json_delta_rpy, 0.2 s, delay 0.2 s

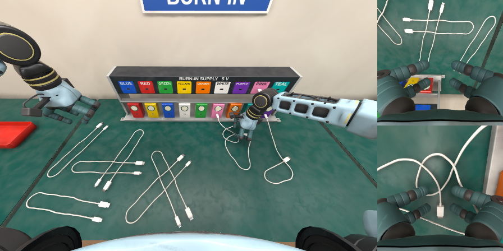R 500 -242 13, 2 16 -99, 100 -8 0, 34, tips 19 -25 110, 19 26 110, -19 25 109, -19 -25 109. L 407 345 213, 0 0 -100, 0 100 0, 33, tips 19 25 110, 19 -25 110, -19 -25 110, -19 25 110. Base. Head 0 50. Camera 130 0 519, 64 0 -77, 0 -100 0

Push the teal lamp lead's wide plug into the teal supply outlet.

{"right": {"position": {"x": -0.1, "y": 0.3, "z": 3.8}}}
